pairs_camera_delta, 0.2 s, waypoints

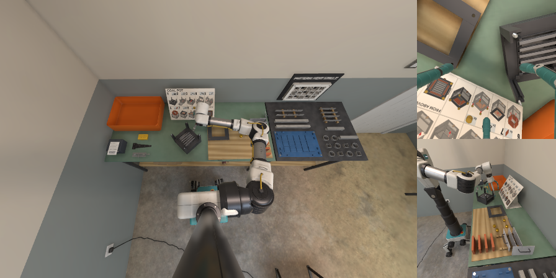R -81 -136 1152, -14 17 98, -99 -1 -14, 137, tips 0 -75 199, 65 38 199, -64 37 199. Base. Camera 1974, 0 -39 -92

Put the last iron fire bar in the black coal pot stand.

position x=+120 y=-42 z=+28 rotation rx=-0.1 ry=+2.5 rz=+6.0 grip=+1 index index_x=+1 index_y=+0 index_z=+0 middle middle_x=+0 middle_y=+1 middle_z=+0 | base forward=+0 left=+0 turn_left=+0.0
